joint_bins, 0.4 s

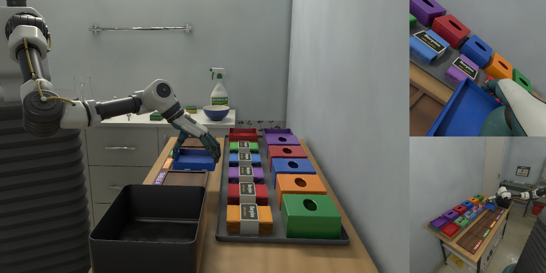R joints -6 54 107 26 -67 48, 429 -497 105, 0 0 -100, 87 -50 0, 96, tips 15 -19 120, 21 111 121, 4 110 123, -13 110 121, -28 103 103. Torso joints 399. Base. Camera -13 -1512 486, 41 87 -28, 91 -42 -1

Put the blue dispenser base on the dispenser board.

128 128 128 128 127 128 255 128 128 128 128 128 128 128 128 128 128 128 128 128 128 128 128 86 101 128
